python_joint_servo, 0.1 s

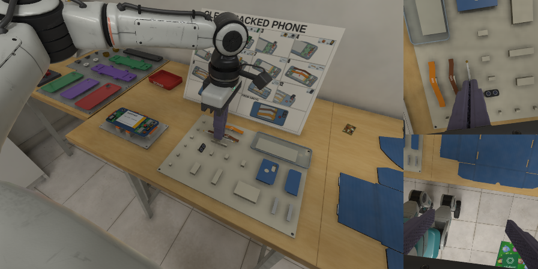R joints 170 58 -122 107 -41 115 -132, 279 -305 1199, 0 0 -100, 0 -100 0, 128. L joints 101 35 -103 91 99 -84 -35, 500 173 899, 0 0 -100, -100 -1 0, 1. Torso joints 316. Base. Head 28 46. Camera 141 38 1287, 61 33 -72, 47 -88 0
right.servo_j([2.959, 1.005, -2.136, 1.862, -0.723, 2.011, -2.296])
right.gripper.move(0.128)
left.servo_j([1.765, 0.618, -1.792, 1.594, 1.727, -1.459, -0.616])
left.gripper.move(0.001)
torso.move(0.316)
base.move(0.000, 0.000, 0.000)
head.move(0.489, 0.801)

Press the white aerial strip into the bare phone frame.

right.servo_j([2.959, 1.003, -2.135, 1.863, -0.722, 2.011, -2.295])
left.servo_j([1.829, 0.692, -1.792, 1.634, 1.767, -1.504, -0.659])
left.gripper.move(0.000)
